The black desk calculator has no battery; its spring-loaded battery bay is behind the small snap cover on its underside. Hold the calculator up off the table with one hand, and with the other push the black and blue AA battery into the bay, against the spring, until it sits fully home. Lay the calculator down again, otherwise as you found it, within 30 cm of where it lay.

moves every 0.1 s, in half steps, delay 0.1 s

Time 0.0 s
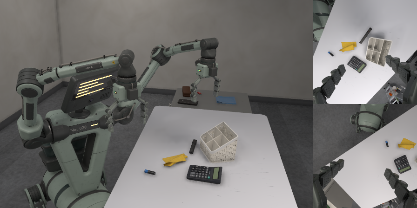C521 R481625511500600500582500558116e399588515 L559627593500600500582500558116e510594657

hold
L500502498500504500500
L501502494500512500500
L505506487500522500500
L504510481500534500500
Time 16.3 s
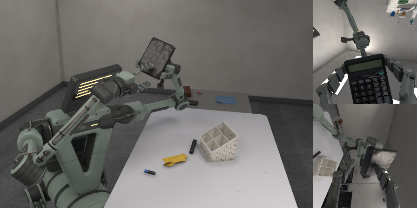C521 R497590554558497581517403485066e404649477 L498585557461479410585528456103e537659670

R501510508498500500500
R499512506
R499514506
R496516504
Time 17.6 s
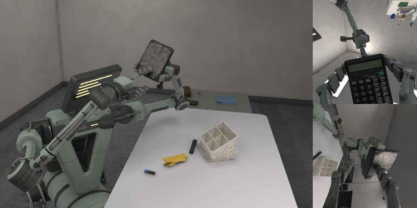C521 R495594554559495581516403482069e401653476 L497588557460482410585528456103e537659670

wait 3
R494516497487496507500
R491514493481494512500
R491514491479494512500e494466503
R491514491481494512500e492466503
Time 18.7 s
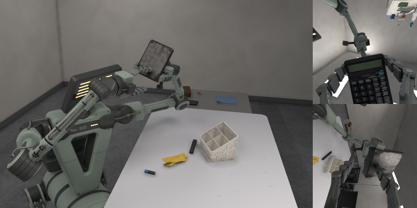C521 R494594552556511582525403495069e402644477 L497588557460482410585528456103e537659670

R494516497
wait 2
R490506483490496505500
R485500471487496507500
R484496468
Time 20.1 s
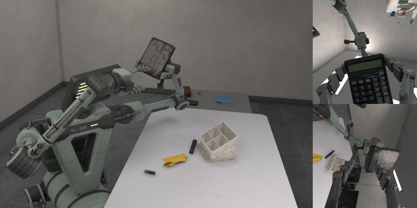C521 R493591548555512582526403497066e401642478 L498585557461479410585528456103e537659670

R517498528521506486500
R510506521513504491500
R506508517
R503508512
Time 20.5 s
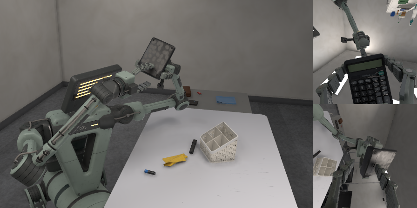C521 R497590554559497581517403485066e404649477 L498585557461479410585528456103e537659670

R503508512
R501510510
R499512508e494494499
R499512506e494494499
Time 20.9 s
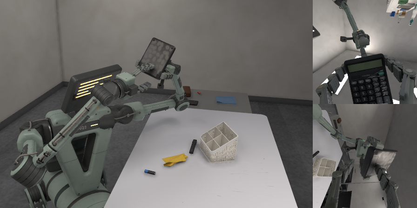C521 R497591555559495581516403483068e404650477 L498586558461479410585528456103e537660670

R496516504
R494522503
R490526501494498503500
R487526495491496507500
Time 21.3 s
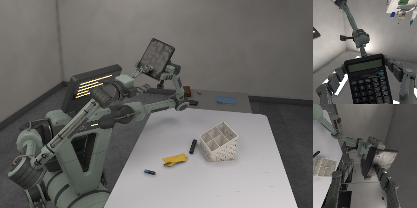C521 R496593554559495580516403483068e402651477 L498587557460480410585528456103e537660670

R487526491487494509500
R487520489481494512507
R487518487479494514500
R489514487485496510500
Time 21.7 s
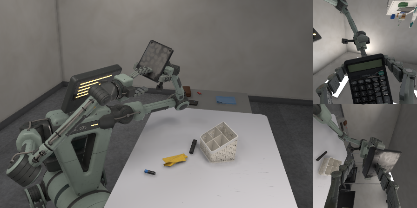C521 R494594553557506582522403491069e401649477 L497588556460482410585528456103e537659670

R491514487490496505500
hold
hold
hold
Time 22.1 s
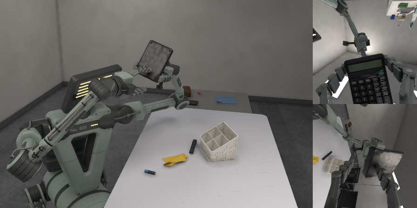C521 R494594552556511582525403496069e402645477 L496588556460483410585528456103e537658670

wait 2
R491512489494498503500
R490510485
R491510487494498503500
hold
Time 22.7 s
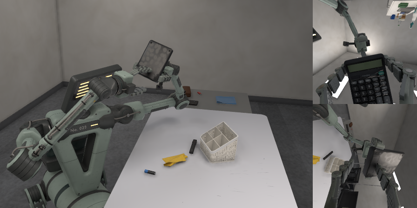C521 R494594552555513582526403497069e402644478 L496588556459483410585528456103e537658670

hold
hold
hold
R490512483496498502500
R488512479
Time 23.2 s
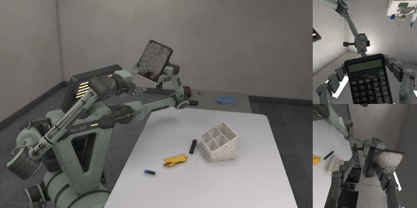C521 R494594551555513582526404498069e402643478 L496588556460483410585528456103e537658670

hold
hold
hold
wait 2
R488512479496498502500
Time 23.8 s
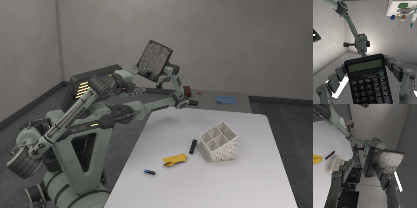C521 R493594551555515582527404500069e402642478 L496588556459483410586528456103e537657670

R485514477492498505500
R485512475492498505500
R489518491490496505500
R498508502
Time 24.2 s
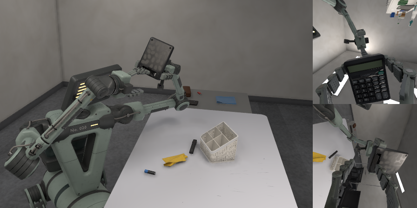C521 R491594547554518582529404502067e400642477 L498586558461480410586528456104e537660670

hold
hold
hold
hold
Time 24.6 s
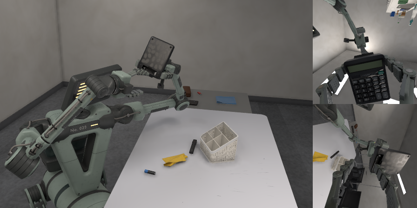C521 R491595547553520582530405504066e400642478 L499585558461479410586528456103e537660670

R498498498
R495498489498500502500
R493500473499504506500
R491508457501508510500
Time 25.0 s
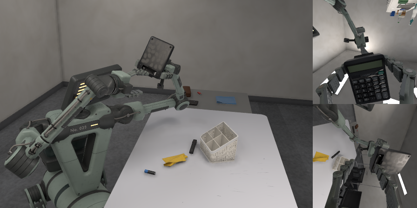C521 R490595546553522582531405505066e400642478 L498585557461479410586528456103e537659670

R490530443500516516500
R496556442497524526503e443492490
R501578452494530535500
R506596465488534542504
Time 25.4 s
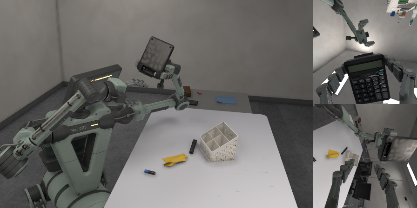C521 R489604534560532573546411500066e391641476 L498585557461479410585528456103e537659670

R510606485485534544500
R514608500483532546500
R515606512481530546500e506446517
R516604520481528548500e525438523
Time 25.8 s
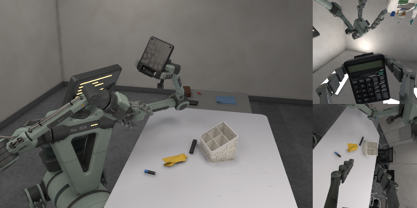C521 R492628531560560552573432494070e385635476 L498585557461479410585528456103e537659670

R515604529481528548500
R516604534481528548503
R516602538481526548500
R516600538483526548500e590456552
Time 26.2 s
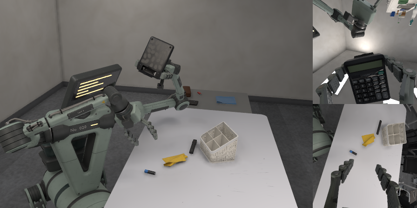C521 R496651538541586530591462484070e394622482 L498585557461479410586528456103e537659670

R514598539485526548500e593468556
R512596539489524543503e592484554
R512588535492520533500
R509576527495516525500
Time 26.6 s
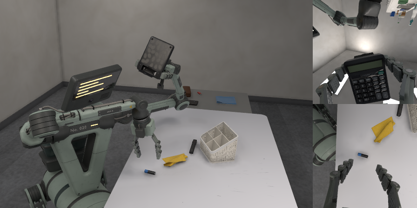C521 R499673547513598515595492469073e414616495 L498585557461479410586528456103e537659670

R506556517498510514500
R503534510498504504500
R500516504
hold
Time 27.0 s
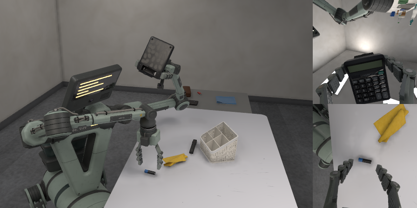C521 R500684550504599512593500463073e424618499 L498585557461479410586528456103e537659670

hold
hold
hold
R500508500
R500516500
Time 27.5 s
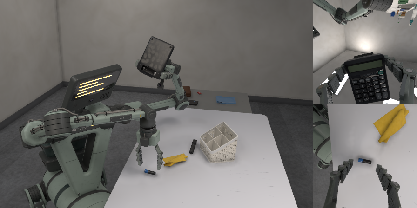C521 R500685550505599512593500463073e424619499 L498585558461479410585528456103e537659670

R500524500
R500526500
R500520500
R500512502
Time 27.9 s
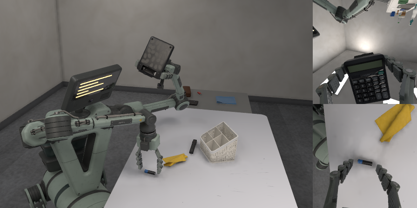C521 R500690550505599512593500463073e425621498 L498585557461479410585528456103e537659670

R500506502
R500502500
hold
R500500500500500500465
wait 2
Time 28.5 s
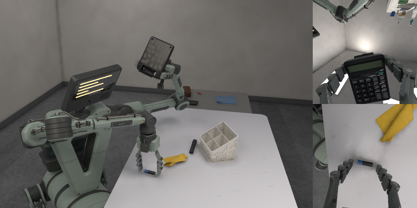C521 R500691550505599512593500463073e425621498 L498585557461479410585528456103e537659670

hold
hold
hold
hold
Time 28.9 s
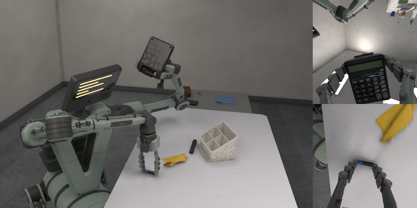C521 R500691550505599512593500463050e425621498 L498585557461479410585528456103e537659670

hold
hold
hold
R500488498500498498500
R500474496500494496500
